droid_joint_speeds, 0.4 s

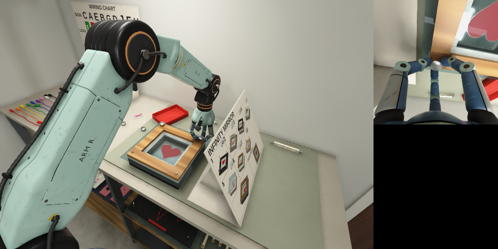R joints 40 35 83 6 56 -81, 422 -367 935, -1 -1 -100, 79 61 -1, 20, tips 0 -18 146, 16 11 146, -15 5 147. Torso joints 255. Base. Camera -147 -245 1445, 79 -8 -61, -7 -100 3

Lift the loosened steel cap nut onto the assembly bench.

[0.01, 0.00, 0.01, 0.02, -0.01, -2.11, 0.96, 0.000, 0.000, 0.000, 0.000, 0.000, 0.000, 0.000, 0.000, 0.000, 0.000, 0.000, 0.000, 0.000]
